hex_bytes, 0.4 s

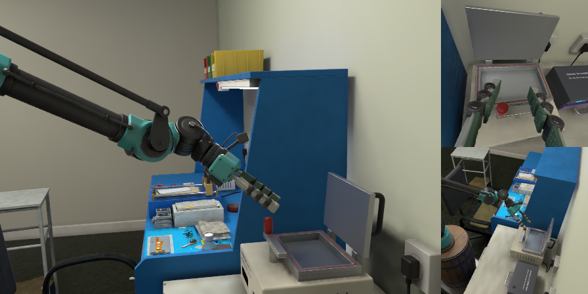R 110 276 940, 78 61 -15, -18 -1 -98, 48. Camera 517, -1 15 99, 100 3 0

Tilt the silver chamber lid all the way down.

C119608988CB5C3745951
